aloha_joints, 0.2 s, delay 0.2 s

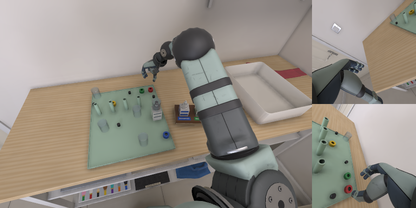R joints 123 9 -34 68 -47 -14 -9, 637 -339 128, 0 0 -100, 94 33 0, 42, tips 12 12 104, 20 66 106, 5 67 105, -8 34 55. L joints 158 -8 -42 124 -39 -5 -15, 457 326 204, 0 0 -100, -100 0 0, 81, tips 13 10 103, 18 -89 104, 3 -89 105, -11 -90 102. Torso joints 667. Base. Head -33 48. Camera 120 -43 598, 56 -36 -75, -54 -84 0
[2.758, -0.140, -0.732, 2.163, -0.681, -0.094, -0.258, 1.00, 0.013, 0.010, 0.103, 0.018, -0.089, 0.104, 0.003, -0.089, 0.105, -0.011, -0.090, 0.102, 2.145, 0.157, -0.586, 1.184, -0.822, -0.252, -0.154, 0.52, 0.012, 0.012, 0.104, 0.020, 0.066, 0.106, 0.005, 0.067, 0.105, -0.008, 0.034, 0.055, 0.667, 0.000, 0.000, 0.000, -0.574, 0.845]

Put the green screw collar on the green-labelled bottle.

[2.761, -0.140, -0.734, 2.166, -0.682, -0.094, -0.261, 1.00, 0.013, 0.010, 0.103, 0.018, -0.089, 0.104, 0.003, -0.089, 0.105, -0.011, -0.090, 0.102, 1.819, 0.267, -0.393, 0.682, -0.842, -0.409, -0.158, 0.53, 0.013, 0.012, 0.104, 0.020, 0.066, 0.106, 0.005, 0.067, 0.105, -0.008, 0.033, 0.055, 0.667, 0.000, 0.000, 0.000, -0.574, 0.845]
